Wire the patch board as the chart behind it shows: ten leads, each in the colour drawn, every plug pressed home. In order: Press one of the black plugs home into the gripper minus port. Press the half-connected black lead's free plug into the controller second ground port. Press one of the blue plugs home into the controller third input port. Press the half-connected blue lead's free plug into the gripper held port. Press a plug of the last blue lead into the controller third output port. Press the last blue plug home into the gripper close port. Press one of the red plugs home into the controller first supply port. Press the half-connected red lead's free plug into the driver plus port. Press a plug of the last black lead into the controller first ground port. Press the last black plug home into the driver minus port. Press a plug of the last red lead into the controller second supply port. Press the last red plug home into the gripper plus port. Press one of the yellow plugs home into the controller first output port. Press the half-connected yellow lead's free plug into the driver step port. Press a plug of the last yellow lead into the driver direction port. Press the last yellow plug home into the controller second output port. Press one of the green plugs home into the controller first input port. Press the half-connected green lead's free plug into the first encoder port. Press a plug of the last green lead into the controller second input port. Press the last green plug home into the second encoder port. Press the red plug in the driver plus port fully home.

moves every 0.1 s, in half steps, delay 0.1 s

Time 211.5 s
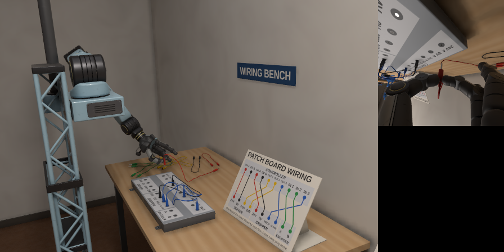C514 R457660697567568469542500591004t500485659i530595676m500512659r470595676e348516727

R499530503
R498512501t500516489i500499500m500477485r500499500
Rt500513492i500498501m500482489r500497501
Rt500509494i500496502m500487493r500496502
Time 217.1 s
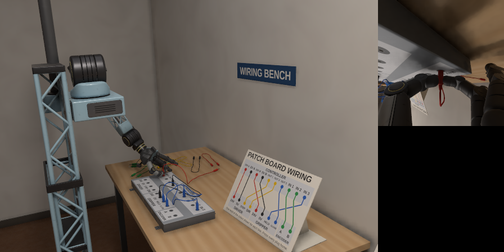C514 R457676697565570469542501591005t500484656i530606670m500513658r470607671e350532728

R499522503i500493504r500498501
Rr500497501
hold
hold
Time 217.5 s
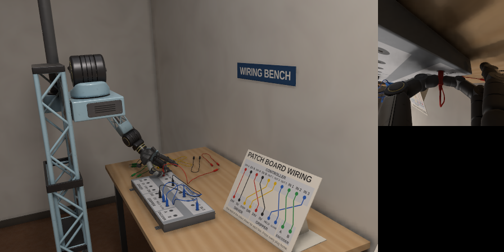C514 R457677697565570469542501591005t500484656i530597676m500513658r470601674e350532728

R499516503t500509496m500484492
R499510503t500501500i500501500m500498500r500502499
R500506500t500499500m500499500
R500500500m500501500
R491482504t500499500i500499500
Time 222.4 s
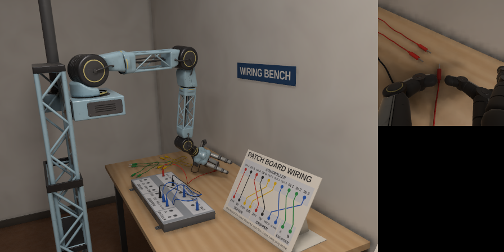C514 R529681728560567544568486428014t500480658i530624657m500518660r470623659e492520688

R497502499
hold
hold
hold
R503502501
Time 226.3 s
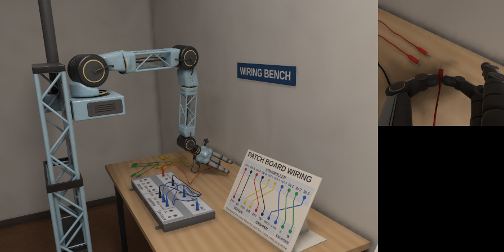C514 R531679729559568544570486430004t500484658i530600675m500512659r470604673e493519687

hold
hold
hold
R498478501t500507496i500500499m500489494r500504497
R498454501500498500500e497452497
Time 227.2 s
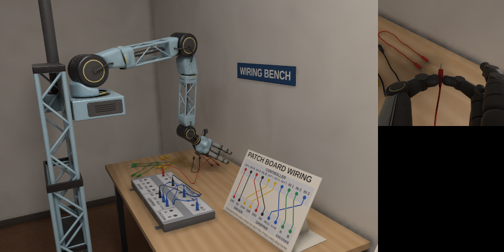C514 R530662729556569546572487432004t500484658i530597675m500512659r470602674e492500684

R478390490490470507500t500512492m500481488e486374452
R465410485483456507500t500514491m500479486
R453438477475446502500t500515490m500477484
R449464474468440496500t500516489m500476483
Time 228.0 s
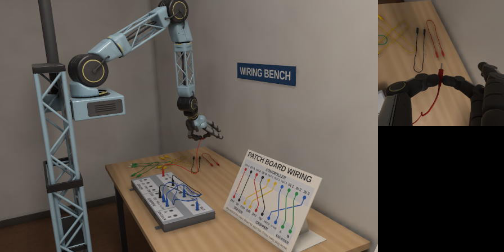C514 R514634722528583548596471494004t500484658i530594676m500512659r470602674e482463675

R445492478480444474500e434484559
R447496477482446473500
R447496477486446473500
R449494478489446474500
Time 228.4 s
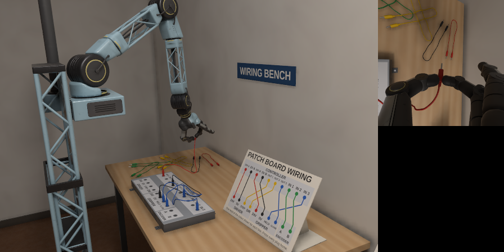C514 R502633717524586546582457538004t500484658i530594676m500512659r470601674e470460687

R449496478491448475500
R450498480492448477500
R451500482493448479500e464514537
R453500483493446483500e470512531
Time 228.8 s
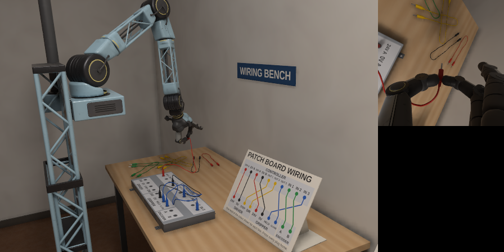C514 R491632713521585549552448568004t500484659i530594676m500512659r470601674e460460696

R456500484492446486500
R457500486488446488500
R458500490484446487500
R462500493481446486500
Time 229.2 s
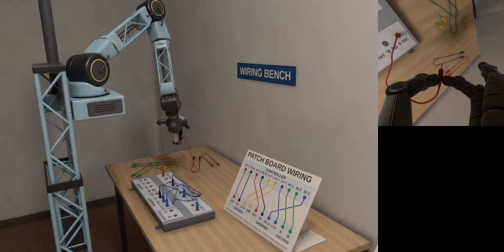C514 R481632710511586550514449585004t500484659i530594676m500512659r470601674e454462701

R463502496480446485500
R464504498479444483500e437494530
R463504501481442482500e427500534
R461504501485440480500e425504537
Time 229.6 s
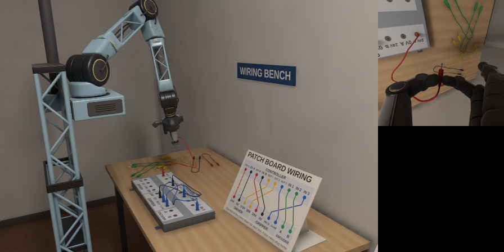C514 R472632709503591540473462588004t500484659i530594676m500512659r470601674e443460706

R463504501489440479500e421512539
R463506501492440477500
R462508499501438478500
R460510493508438479500
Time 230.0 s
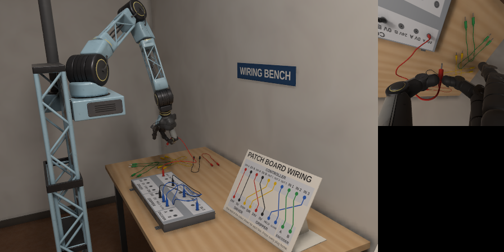C514 R464633709501594533432477570004t500484659i530594676m500512659r470601674e427463714

R458514479518442481500
R456514469527446482500
R454520459532452484500
R453532451534462488500e572614525
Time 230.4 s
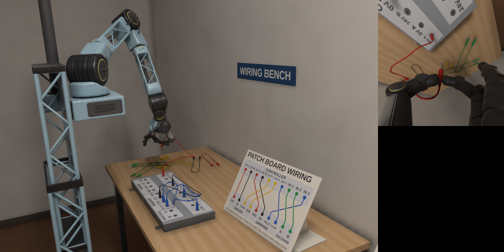C514 R455636706498590543407483532004t500484659i530594676m500512659r470601674e419475723

R451542447534468492500e622616504
R451546447534472492500e647624482
R449556452531476491500e648630469
R447570458526484489500e642636456
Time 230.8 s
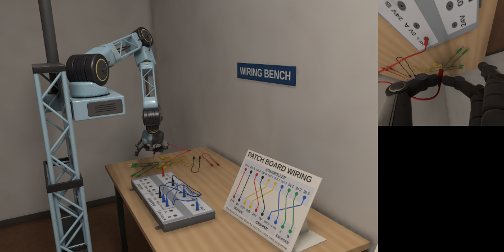C514 R445643696493579561401488503004t500484659i530594676m500512659r470601674e438499725

R449576463521488489500e626636448
R453574466517492488500e578638459
R458566473514496487500e529634476
R471550482508498492500e506592489
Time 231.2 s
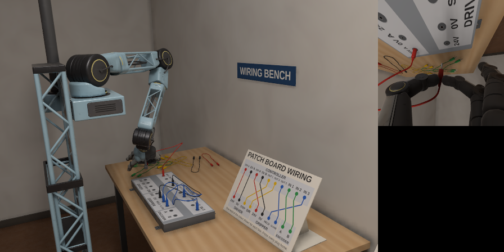C514 R433660688494569572400500492004t500484659i530594676m500512659r470601674e461534716

R489532494t500518487m500476484
R501514497
Rt500515490i500499501m500480488r500506497
R500500500500500500500t500512492i500495502m500485492r500504498
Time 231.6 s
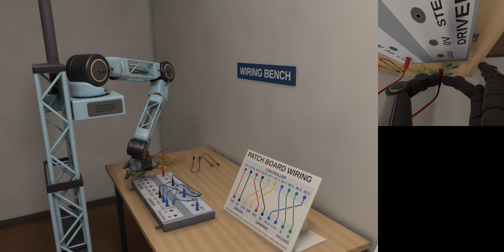C514 R431666687495567574400503491004t500484659i530594676m500512659r470601674e461540715

Rt500509494i500496502m500489495
Rt500509495i500499500m500488494r500501499
Ri500502499m500487493r500501499
hold
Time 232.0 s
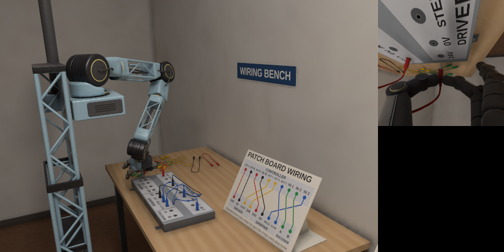C514 R431666687495567574400503491004t500485658i530591678m500512660r470605672e461540715

Ri500502499r500498501
hold
Rr500496502
hold
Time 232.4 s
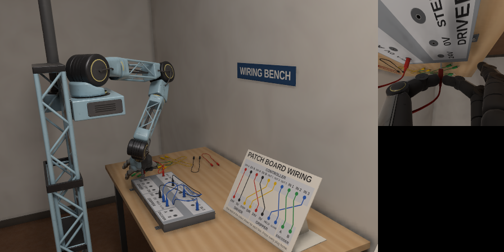C514 R431666687495567574400503491004t500485659i530593677m500512660r470604672e461540715

hold
R502502499499500503500i500501500r500497501
R503504497496500506500
R505508496494500507500r500497501
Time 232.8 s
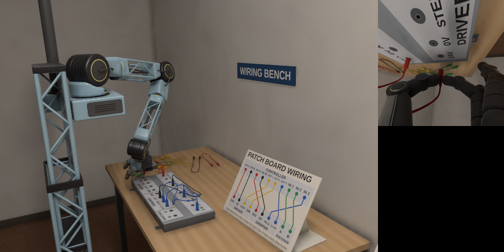C514 R431666687495567574400502491004t500485659i530594676m500512660r470601674e461540715

R505508496496500506500r500496502
R504510498497500503500
R501510497497500503500
R499510498
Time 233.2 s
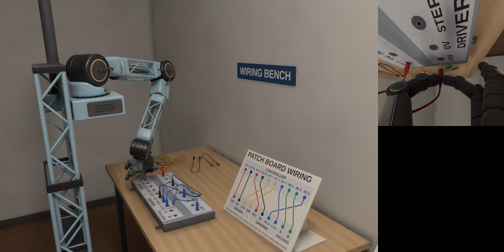C514 R432668686492569572400498491004t500485659i530595676m500512660r470596676e462539714

R500512500
R500512500
R500512500
R500500500t500511494m500484491
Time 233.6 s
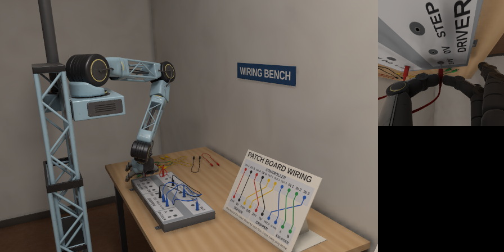C514 R432670686492569572400497491004t500485659i530595676m500512660r470595676e462541714

Rt500512493m500483490
hold
hold
Rm500482490
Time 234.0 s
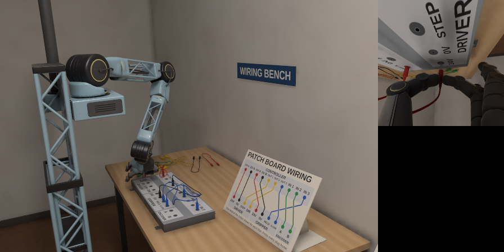C514 R432670686492570571400497491004t500485659i530595676m500513660r470595676e462541714

hold
Rt500511493i500499500m500484490r500498500
R499496498499500498500t500509495m500487493
R497492499499500494500r500499500
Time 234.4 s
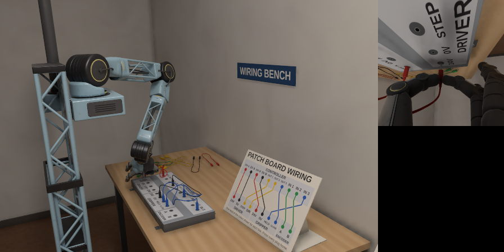C514 R432670686492570571400497491004t500485659i530594677m500512661r470594677e462540714

R497492499499500494500m500488493r500501500
R501498497500500496500t500508495i500501500
R504504498501500497500
R504508498m500488494
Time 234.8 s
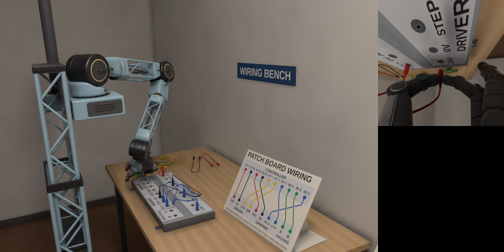C514 R432669686494570571400501491004t500485659i530594676m500512661r470594677e461541715

R500510500
R500512500
R500510500
hold
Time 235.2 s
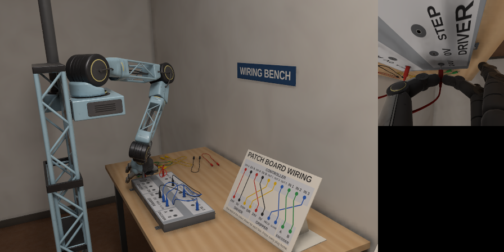C514 R432671686494570571400501491004t500485659i530595676m500512661r470594677e461542715

hold
Rt500509494m500486492
Rt500509495m500487493
Rr500501499
R500504500t500510494m500485491
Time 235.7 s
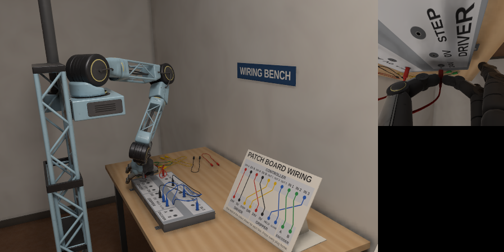C514 R432672686494570571400501491004t500485659i530595676m500513661r470594677e461543715

R500508500
R500510500t500512492m500482489
R500510500t500513492i500501500m500481488
Rt500509494i500508496m500486492r500508497
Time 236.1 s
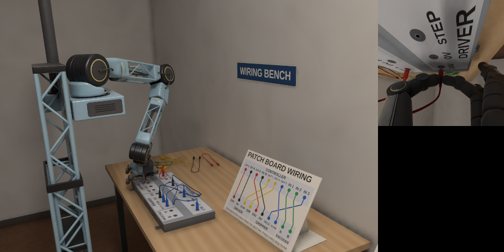C514 R432673686494570571400501491004t500485659i530595676m500513661r470595676e461544714

R500500500t500501497i500517491m500497496r500520489
Rt500495499i500527482m500505499r500526483
R499500503t500494499i500520485m500506499
R498500505t500494500i500512491m500507501r500512490
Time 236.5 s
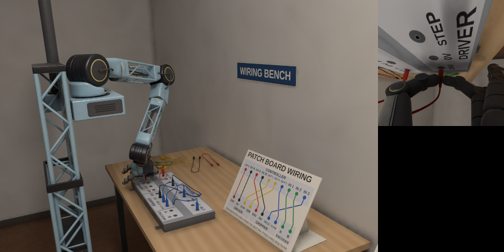C514 R432673686494570571400501491007t500483658i530616664m500514659r470617664e461544714

R500500509t500497500i500506495m500503501
R500502509
R498502510t500504500m500498500
Rt500506500m500495500
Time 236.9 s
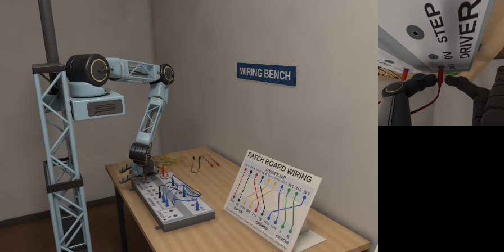C514 R432674688494570571400501491015t500480658i530625657m500518660r470624657e460543715

R499502503m500495500
Rt500499500m500495500
R500504500t500502498i500499501m500494497r500499501
R500506500t500510494i500496504m500484490r500496504
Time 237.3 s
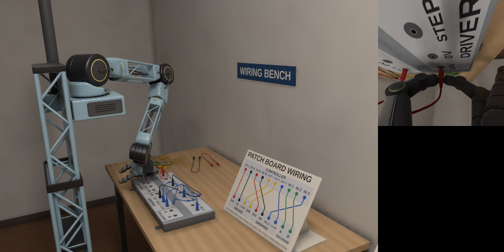C514 R432674688494570571400501491009t500482658i530625657m500515661r470625657e460543715

R500508500t500517490i500493506m500475483r500493506
R500510500t500518490i500491507m500474482r500492506
R499512498i500490507r500492506
R499516498i500494505r500492506
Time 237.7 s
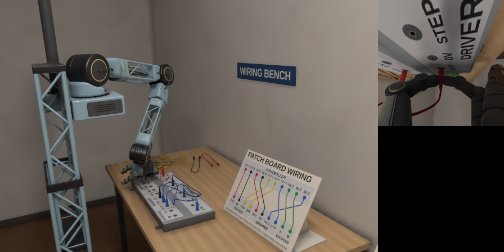C514 R432675688494570571400501491005t500485656i530614666m500513659r470617663e460544715

R499520498i500498502r500492505
R499522498r500492505
R499520498i500499500r500492505
Rm500473483r500492505
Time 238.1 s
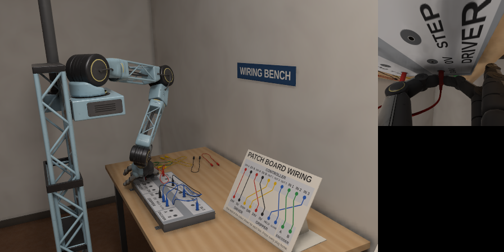C514 R432676689494570571400501491005t500485656i530608670m500514658r470608669e460545715

R498520496i500501499r500492505
Rr500491504
hold
hold
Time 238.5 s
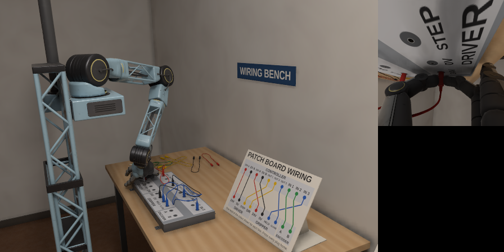C514 R432677688494570571400501491005t500485656i530603673m500514658r470597675e460545715

hold
hold
hold
hold
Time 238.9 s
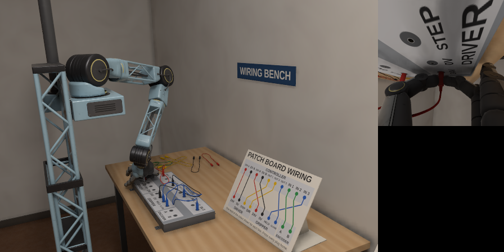C514 R432677688494570571400501491005t500485656i530603673m500514658r470595676e460545715

hold
R499510498i500503498r500500501
R499506498t500514493m500477486r500504499
R500504500t500505497i500513491m500489494r500516491
R501498497t500497501i500521485m500502500r500521488
R501484487t500495502i500518487m500505502r500520487
